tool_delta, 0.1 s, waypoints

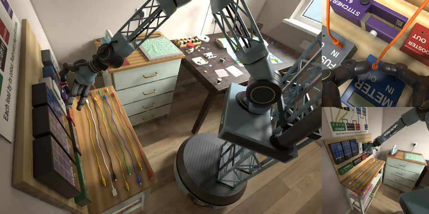R -397 521 558, -83 56 -8, 41 49 -77, 19, tips 0 -23 158, 30 122 159, 0 20 160, -30 117 163. Base. Camera 1519, 8 75 66, 99 -10 0

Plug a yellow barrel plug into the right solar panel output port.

R505497486500500500499t500500500i500503497m500501500r500507494 B500500500
